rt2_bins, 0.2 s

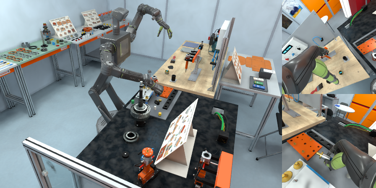R 533 -229 940, -13 39 -91, 96 28 -1, 7, tips 15 31 124, 16 61 126, 7 45 63, -10 43 56, -22 42 51. L 409 214 1281, 0 0 -100, -100 0 0, 96, tips 15 12 123, 21 -106 124, 4 -106 125, -13 -107 122, -28 -104 102. Base. Camera 938 -1598 1834, -32 78 -54, 92 40 3

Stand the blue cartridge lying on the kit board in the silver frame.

0 123 109 130 127 128 100 255 128 128 128 128 128 128 128 128 128 128 128 128 128 128 128 128 128 128 128 128 128 0 128 128 128 128 128 128 128 128 128 128 128 128 128 128 128 128 128 128
